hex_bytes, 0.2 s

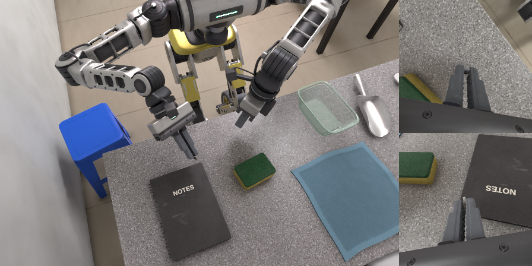R -32 624 296, 47 64 -61, -74 -9 -67, 5. L 105 630 394, -29 95 -9, 51 23 83, 7. Camera 691, -2 87 49, 100 2 0

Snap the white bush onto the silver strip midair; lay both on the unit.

83E7D67E28E38E36A9FFF8067A57A79298C5786FFD
